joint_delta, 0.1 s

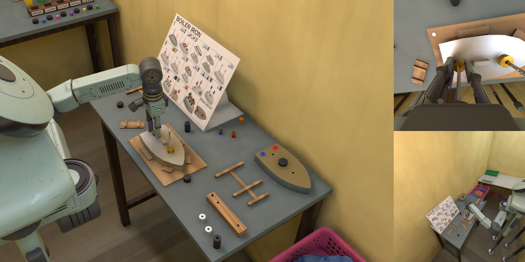R joints -89 98 75 110 78 102 165, 602 252 63, 0 1 -100, -14 -99 -1, 25. Torso joints 603. Base. Camera 122 -726 1023, 41 62 -67, 83 -55 0

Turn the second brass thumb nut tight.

R502501501497500500496510 B500500500
